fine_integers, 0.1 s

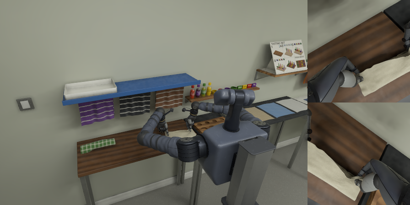R 581 -92 885, -53 11 -84, 85 6 -53, 0, tips 14 42 123, 17 53 124, 6 45 63, -10 43 56, -22 42 51. L 583 112 894, -52 -23 -82, -85 2 53, 0, tips 15 -42 125, 16 -53 126, 6 -45 63, -10 -43 56, -22 -42 51. Base. Camera -568 616 1816, 84 -29 -45, -32 -95 -1
58102,-9220,88525,-18305,-18889,4195,0,1445,4183,12267,1672,5265,12362,632,4492,6301,-1048,4331,5571,-2184,4180,5115,58252,11229,89363,18578,-17674,-3025,0,1516,-4210,12471,1634,-5293,12602,603,-4460,6296,-991,-4332,5558,-2193,-4196,5068,0,0,0

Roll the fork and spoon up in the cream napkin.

58185,-9256,88292,-18272,-18826,4399,0,1875,6650,11054,2168,2882,11066,628,4494,6293,-1064,4303,5565,-2139,4173,5117,58316,11240,89295,18500,-17569,-3188,0,1899,-7439,10796,2356,-1987,10811,603,-4410,6328,-1029,-4288,5579,-2127,-4123,5121,4,0,5
